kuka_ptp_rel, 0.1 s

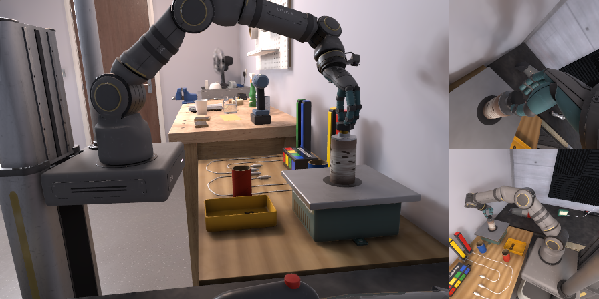R joints 9 41 22 69 -52 80 105, 578 -62 251, 0 0 -100, 11 -99 0, 36, tips 13 15 105, 18 64 105, 4 64 105. Torso joints 559. Base. Camera 334 -767 365, -4 97 -24, 100 2 -5

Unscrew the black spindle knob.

PTP_REL {A1 0.01, A2 -0.08, A3 -0.04, A4 0.20, A5 0.02, A6 -0.11, A7 0.08}
GRIP(28.2)
SET_thumb({thumb_x 0.1, thumb_y 5.7, thumb_z -1.4})
SET_index({index_x 0.0, index_y -2.7, index_z -0.4})
SET_middle({middle_x 0.0, middle_y -1.9, middle_z -0.5})
